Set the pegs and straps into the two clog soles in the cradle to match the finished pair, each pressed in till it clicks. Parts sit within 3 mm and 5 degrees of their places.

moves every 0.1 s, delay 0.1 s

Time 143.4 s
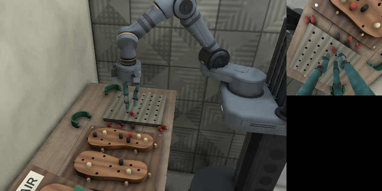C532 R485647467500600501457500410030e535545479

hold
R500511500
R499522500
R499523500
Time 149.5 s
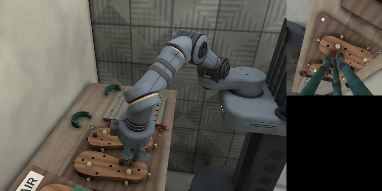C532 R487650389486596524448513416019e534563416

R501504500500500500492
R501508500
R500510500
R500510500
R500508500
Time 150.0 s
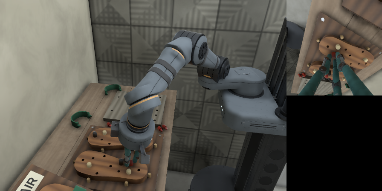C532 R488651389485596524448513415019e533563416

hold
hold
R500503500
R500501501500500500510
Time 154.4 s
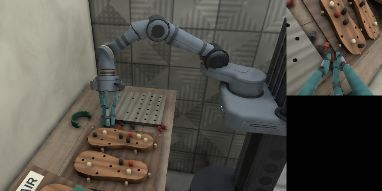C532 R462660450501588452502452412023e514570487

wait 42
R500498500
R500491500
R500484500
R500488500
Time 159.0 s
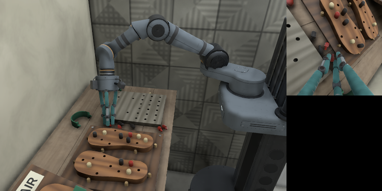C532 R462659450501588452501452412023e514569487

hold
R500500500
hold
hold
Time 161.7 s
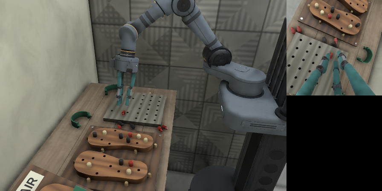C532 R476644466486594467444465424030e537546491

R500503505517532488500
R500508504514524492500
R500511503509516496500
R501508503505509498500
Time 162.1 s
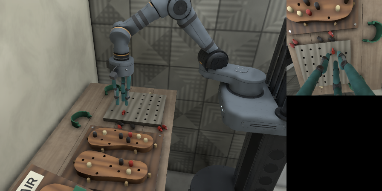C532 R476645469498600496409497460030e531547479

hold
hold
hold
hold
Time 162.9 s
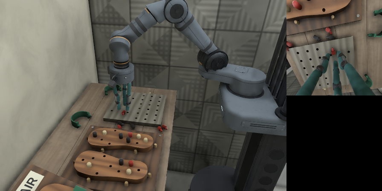C532 R478652470500600501406500465030e528549478

R501509500
R500502500500500500487
hold
hold
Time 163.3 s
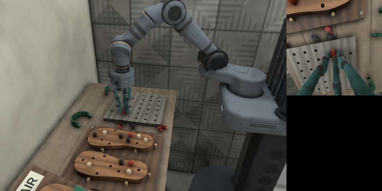C532 R478657470500600500407500464029e527550478

hold
R500498500
R501488498501500500500
R501478493504501499500
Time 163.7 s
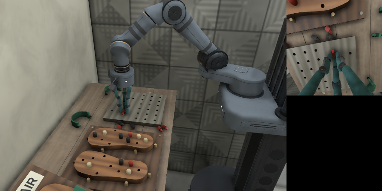C532 R478656470500600500407500464019e527550478

R503476475511504496500
R505480457519507494500
R506490445526509493500
R508499444527509494500
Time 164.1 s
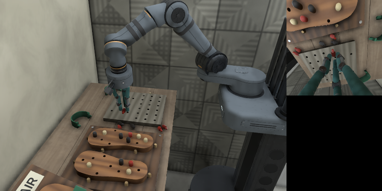C532 R479646458507598519405512472019e526549465

R507507452523507496500
R505513465518505497500
R503516482510503498500
R501517494
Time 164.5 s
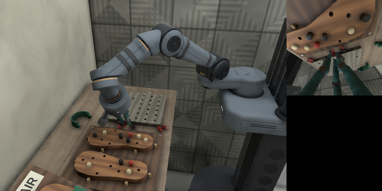C532 R482650439516587547404525487019e518564435

R499510498
R499503495
R499497493497499501500
R499494496493500503500
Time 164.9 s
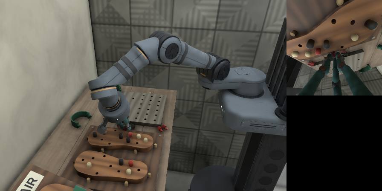C532 R481653438516586548404525488019e516568431

R498494496487500505500
R498495495483500506500
R499496496483500505500
R499496497486500504500e511485529
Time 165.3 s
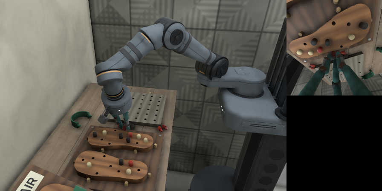C532 R481651436509595530402515484019e520560439

R499492498492500502500
R500486498497499501500
R500482490499495500500
R500480479500489500500
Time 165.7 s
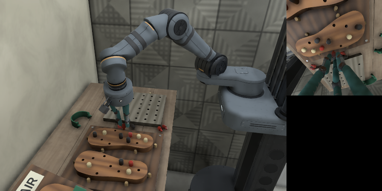C532 R481647435506598520402510481019e524555447

R499478465501481501500
R498477453501475501500
R498482445502470501500
R498491443503467502500
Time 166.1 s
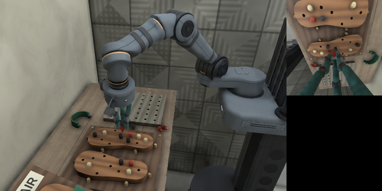C532 R480637418498598521413509452019e527553438

R498501443504468502500
R497508446505471501500
R497517451504476501500
R498522458503482501500
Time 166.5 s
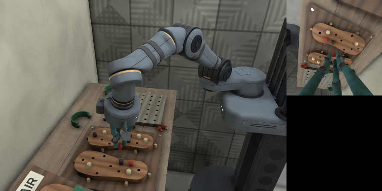C532 R479638394487596524443512419019e530559420

R498520471502489501500
R499516481500494501500
R499509491
hold
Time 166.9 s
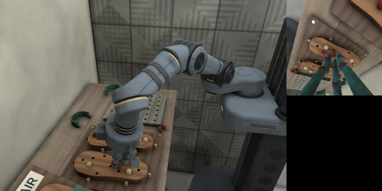C532 R478646382482595524456514412019e530567408

R499500500500500500500
hold
R500500500
hold
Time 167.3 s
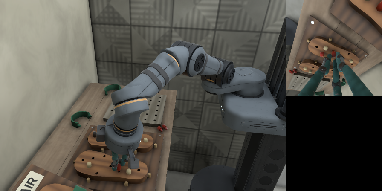C532 R478646382482595524456514411019e530568407

hold
hold
R500502500500500500495
R500504501501500500500
R499505503
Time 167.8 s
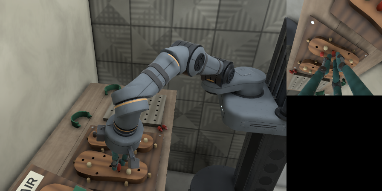C532 R478647382482595524456514411019e530568407

R498505503
R499505502
R500504500
hold
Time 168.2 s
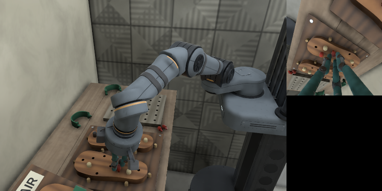C532 R478648383482595525456515412019e530569408

hold
R501505499500500500492
R501509500
R501511500
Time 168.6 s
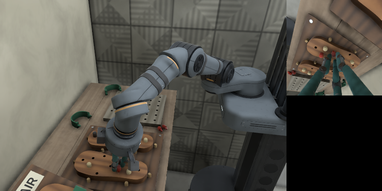C532 R478649383482595525456515412019e530569408

R501512500
R500512500
hold
hold
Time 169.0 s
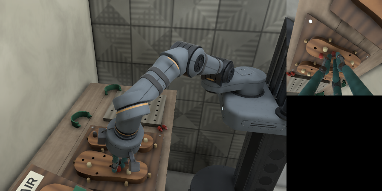C532 R478650383481595524456514411018e530569408

R501514500
R501516500
hold
R500511500
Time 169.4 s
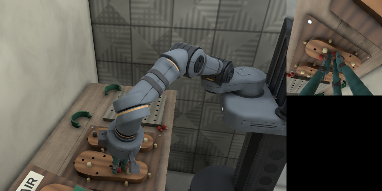C532 R478652383481595525456514411018e530570407

hold
hold
R500506500500500499500
R500501500500500500510
R500500500500500500509
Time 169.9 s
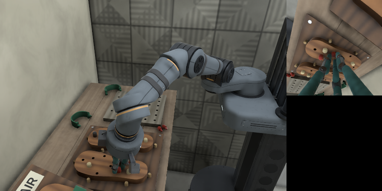C532 R478652383481595524456514411018e530570408

hold
hold
R500498500
R500490500
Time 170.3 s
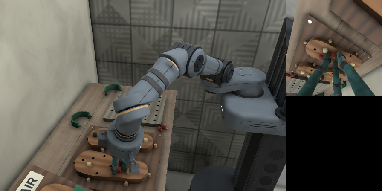C532 R478652383481595525456514412028e530569408

R500481503498502501500
R500481518491514502500
R499487536483528503507
R497493549477537502500e500470574
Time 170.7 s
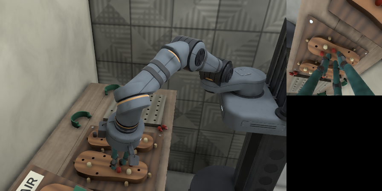C532 R478646384480595522453511413028e531564413

R499498552475541500500e503476579
R500500553474543497500
R500501553474544494500
R499501553475543491500
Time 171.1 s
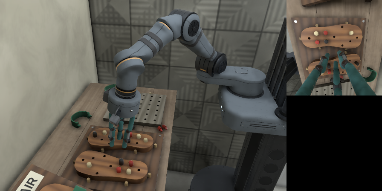C532 R477644407484599496410484459035e532553445

R499502553477541488500
R499505554478540486500
R499510554479536485500
R499515551483529486500
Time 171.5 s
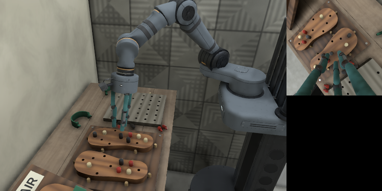C532 R477645427488595473402493518035e534549472

R499519545487523487500
R499517532491515491500
R500513522495509495500
R500507510498504497500
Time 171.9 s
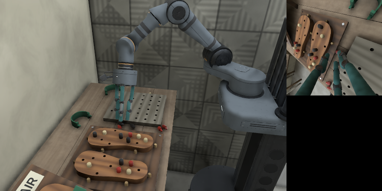C532 R477651448491589455419520555035e532553489

hold
hold
R500500500
hold
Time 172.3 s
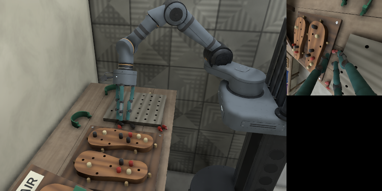C532 R477654452492587452422525558035e530555491

hold
R500500500
hold
R499501498
R495506491500499500500
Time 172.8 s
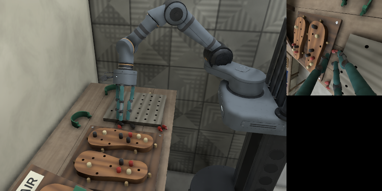C532 R477654452492588452422524558035e531555491

R491511483500497500500
R491515483
R495515488
R499509494
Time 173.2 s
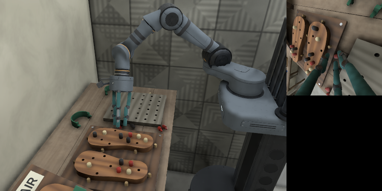C532 R474659446494588452421525556035e526558488

R501503498500500501482
hold
hold
hold
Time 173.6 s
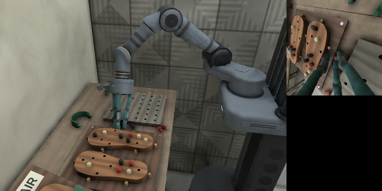C532 R474660445493588452421524556026e525560486

hold
hold
R500499500
R500494500
R500489500
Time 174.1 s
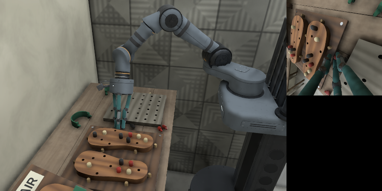C532 R474660445493588452421524556019e525559487

R500488500
R500489500
R500494500
hold
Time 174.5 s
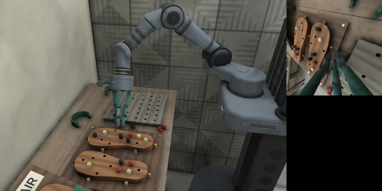C532 R474656445493588452421524556019e527557487

hold
R501497503504491502500
R504495507507481504500
R507493510510470505500
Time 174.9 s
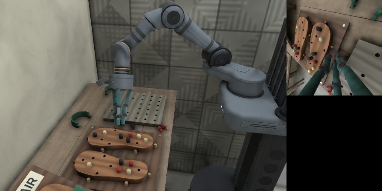C532 R474655446494589454418522552019e527556486

R508493513512463505500
R509494513512459504500
R509496513511457502500
R509497514509455500500
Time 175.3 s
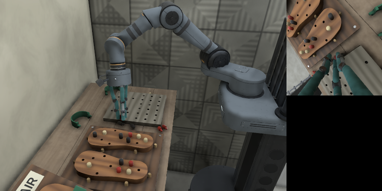C532 R477652450505594467402511514019e524556482

R509498515508455498500
R510500514506456495500
R510501514504455492500
R510502514502455489500
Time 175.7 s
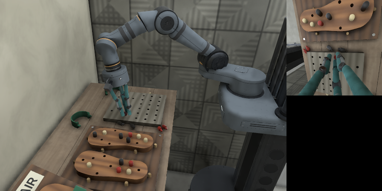C532 R481650457523597491417514446019e519559474

R509501514501457488500
R509501513499460487500
R509503511498465486500
R506510508499477490500
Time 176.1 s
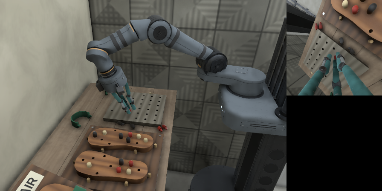C532 R485651463539592511470524408019e512566466

R503516504499488494500
R502511502
R500504500500499500516
hold
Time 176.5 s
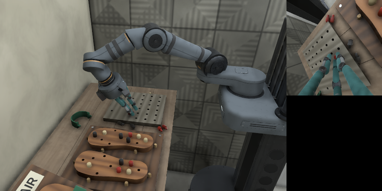C532 R487655465545587519494524403019e508571463

hold
hold
hold
hold
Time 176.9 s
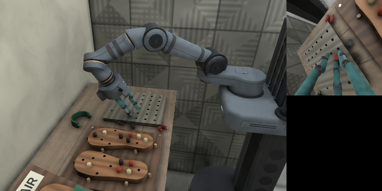C532 R487655465544588519494524403036e509571463

R500499500
R500491500
R500481500501502501500
R501474500504512505500
